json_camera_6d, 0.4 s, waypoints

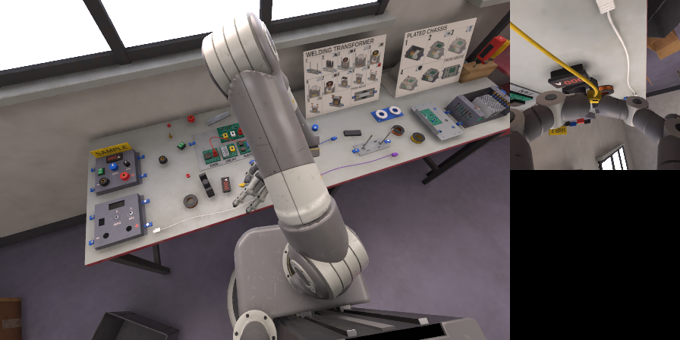R -35 55 851, -68 46 56, -5 74 -67, 7, tips 0 -17 158, 30 96 176, 0 13 161, -30 96 176. Base. Camera 852, 0 -50 -87
{"arm": {"position": [-0.035, 0.055, 0.851], "rotation": [0.728, 0.482, 0.488, -0.046, 0.744, -0.666], "gripper": 0.007, "thumb": [0.000, -0.017, 0.158], "index": [0.030, 0.096, 0.176], "middle": [0.000, 0.013, 0.161], "ring": [-0.030, 0.096, 0.176]}, "base": [0.000, 0.000, 0.000]}

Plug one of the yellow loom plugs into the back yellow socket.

{"arm": {"position": [-0.046, 0.029, 0.800], "rotation": [0.642, 0.748, 0.165, -0.336, 0.468, -0.817], "gripper": 0.000, "thumb": [0.000, -0.005, 0.151], "index": [0.030, 0.100, 0.173], "middle": [0.000, -0.006, 0.149], "ring": [-0.030, 0.100, 0.173]}, "base": [0.000, 0.000, 0.000]}
